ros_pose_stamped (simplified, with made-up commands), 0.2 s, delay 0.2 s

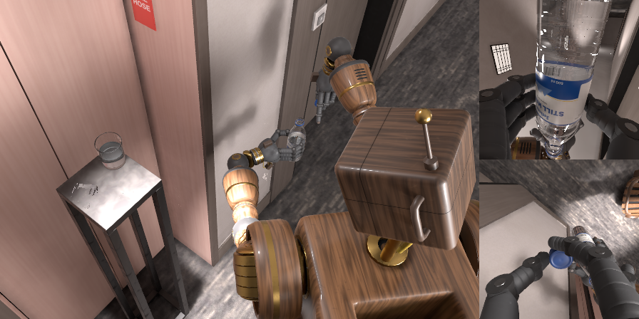R 760 -87 1190, 6 8 -100, -100 2 -6, 25, tips 0 -20 145, 23 -3 143, 0 23 146, -23 87 141. L 703 -8 1062, 31 -95 8, 95 32 1, 50, tips 0 35 144, 23 -32 147, 0 -32 147, -23 -33 146. Camera -302 346 2295, 60 -9 -79, -12 -99 2
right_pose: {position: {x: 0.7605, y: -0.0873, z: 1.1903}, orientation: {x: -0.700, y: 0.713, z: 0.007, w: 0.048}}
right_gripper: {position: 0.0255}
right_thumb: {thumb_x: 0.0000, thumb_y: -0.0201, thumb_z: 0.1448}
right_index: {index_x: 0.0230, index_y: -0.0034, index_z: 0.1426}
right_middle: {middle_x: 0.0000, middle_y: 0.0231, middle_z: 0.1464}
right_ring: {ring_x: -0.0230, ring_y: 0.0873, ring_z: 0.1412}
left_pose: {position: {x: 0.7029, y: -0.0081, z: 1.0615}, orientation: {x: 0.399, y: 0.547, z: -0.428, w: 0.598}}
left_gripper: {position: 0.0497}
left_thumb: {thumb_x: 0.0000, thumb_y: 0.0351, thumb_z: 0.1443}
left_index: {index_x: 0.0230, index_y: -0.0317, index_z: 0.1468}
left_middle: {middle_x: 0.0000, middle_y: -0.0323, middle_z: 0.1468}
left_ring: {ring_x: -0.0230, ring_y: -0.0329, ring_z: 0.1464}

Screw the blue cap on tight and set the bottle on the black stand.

right_pose: {position: {x: 0.7603, y: -0.0874, z: 1.1905}, orientation: {x: -0.700, y: 0.713, z: 0.007, w: 0.048}}
right_gripper: {position: 0.0104}
right_thumb: {thumb_x: 0.0000, thumb_y: -0.0105, thumb_z: 0.1414}
right_index: {index_x: 0.0230, index_y: -0.0030, index_z: 0.1429}
right_middle: {middle_x: 0.0000, middle_y: 0.0079, middle_z: 0.1414}
right_ring: {ring_x: -0.0230, ring_y: 0.0877, ring_z: 0.1409}
left_pose: {position: {x: 0.7519, y: -0.0571, z: 1.0297}, orientation: {x: 0.378, y: 0.603, z: -0.326, w: 0.623}}
left_gripper: {position: 0.0348}
left_thumb: {thumb_x: 0.0000, thumb_y: 0.0133, thumb_z: 0.1387}
left_index: {index_x: 0.0230, index_y: -0.0195, index_z: 0.1444}
left_middle: {middle_x: 0.0000, middle_y: -0.0189, middle_z: 0.1442}
left_ring: {ring_x: -0.0230, ring_y: -0.0206, ring_z: 0.1441}
